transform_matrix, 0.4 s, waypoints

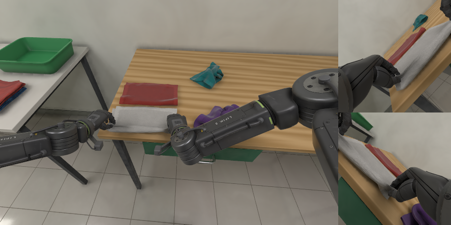R 483 24 830, 36 10 -93, 90 22 38, 3, tips 14 32 104, 18 47 106, 5 48 105, -11 45 103, -24 47 93. L 483 258 830, 36 -7 -93, -91 19 -37, 1, tips 14 -34 104, 19 -48 106, 5 -48 105, -11 -46 103, -25 -46 93. Base. Head 4 48. Camera 132 7 1313, 66 5 -75, 7 -100 0
right matrix: -0.244 0.899 0.363 0.483 0.970 0.224 0.097 0.024 0.006 0.376 -0.927 0.830; gripper: 0.003; thumb: 0.014 0.032 0.104; index: 0.018 0.047 0.106; middle: 0.005 0.048 0.105; ring: -0.011 0.045 0.103; little: -0.024 0.047 0.093
left matrix: -0.207 -0.909 0.362 0.483 -0.978 0.193 -0.073 0.258 -0.004 -0.370 -0.929 0.830; gripper: 0.001; thumb: 0.014 -0.034 0.104; index: 0.019 -0.048 0.106; middle: 0.005 -0.048 0.105; ring: -0.011 -0.046 0.103; little: -0.025 -0.046 0.093
base: 0.000 0.000 0.000
head: 0.071 0.839

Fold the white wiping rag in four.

right matrix: -0.244 0.899 0.363 0.483 0.970 0.224 0.096 0.023 0.005 0.376 -0.927 0.830; gripper: 0.026; thumb: 0.013 0.021 0.104; index: 0.017 0.059 0.105; middle: 0.004 0.058 0.105; ring: -0.010 0.058 0.102; little: -0.023 0.060 0.092
left matrix: -0.207 -0.908 0.363 0.483 -0.978 0.194 -0.072 0.258 -0.005 -0.370 -0.929 0.830; gripper: 0.028; thumb: 0.013 -0.018 0.104; index: 0.018 -0.058 0.105; middle: 0.004 -0.058 0.105; ring: -0.010 -0.058 0.102; little: -0.023 -0.059 0.092
head: 0.071 0.841
